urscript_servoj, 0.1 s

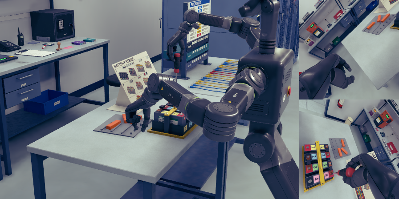R joints 122 57 -106 90 109 -73 -12, 492 -294 325, -8 -15 -99, 73 67 -16, 25, tips 17 29 125, 23 69 127, 2 68 130, -10 41 66, -21 39 59. L joints 134 96 -127 128 76 -65 26, 366 371 201, 0 0 -100, -99 17 0, 6, tips 16 -32 124, 16 -62 126, 6 -43 74, -10 -40 66, -22 -39 59. Torso joints 374. Base. Camera -306 1658 792, 42 -85 -31, -90 -44 0
servoj([2.1220, 0.9933, -1.8476, 1.5635, 1.9104, -1.2745, -0.2071]) # right
rq_move(189) # right
set_thumb([0.017, 0.029, 0.125]) # right
set_index([0.023, 0.069, 0.127]) # right
set_middle([0.002, 0.068, 0.130]) # right
set_ring([-0.010, 0.041, 0.066]) # right
set_little([-0.021, 0.039, 0.059]) # right
servoj([2.3433, 1.6814, -2.2118, 2.2348, 1.3191, -1.1290, 0.4568]) # left
rq_move(239) # left
set_thumb([0.016, -0.032, 0.124]) # left
set_index([0.016, -0.062, 0.126]) # left
set_middle([0.006, -0.043, 0.074]) # left
set_ring([-0.010, -0.040, 0.066]) # left
set_little([-0.022, -0.039, 0.059]) # left
set_torso([0.374])
set_base([0.000, 0.000, 0.0000])

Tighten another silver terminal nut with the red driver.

servoj([2.1212, 0.9954, -1.8476, 1.5667, 1.9091, -1.2732, -0.2060]) # right
rq_move(228) # right
set_thumb([0.017, 0.042, 0.122]) # right
set_index([0.022, 0.063, 0.126]) # right
set_middle([0.003, 0.059, 0.127]) # right
set_thumb([0.015, -0.032, 0.124]) # left
set_little([-0.021, -0.039, 0.059]) # left
set_base([0.000, 0.000, -0.0002])
